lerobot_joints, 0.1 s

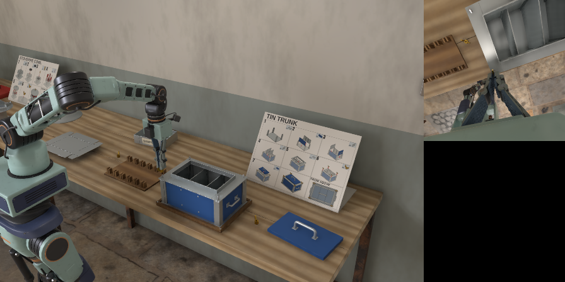R joints 93 57 77 112 -62 68 -166, 377 -288 187, 0 -1 -100, -8 -100 1, 3. Torso joints 440. Base. Camera -611 -1253 972, 72 53 -45, 58 -81 -3
{"j1.pos": 93.5, "j2.pos": 57.0, "j3.pos": 77.0, "j4.pos": 111.8, "j5.pos": -62.4, "j6.pos": 67.6, "j7.pos": -166.1, "grip.pos": 2, "t1.pos": 440.0, "forward.pos": 0.0, "left.pos": 0.0, "turn_left.pos": 0.0}

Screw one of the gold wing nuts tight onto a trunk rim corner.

{"j1.pos": 93.1, "j2.pos": 57.5, "j3.pos": 76.3, "j4.pos": 111.8, "j5.pos": -63.0, "j6.pos": 67.1, "j7.pos": -165.9, "grip.pos": 0, "t1.pos": 440.0, "forward.pos": 0.1, "left.pos": 0.0, "turn_left.pos": 0.0}
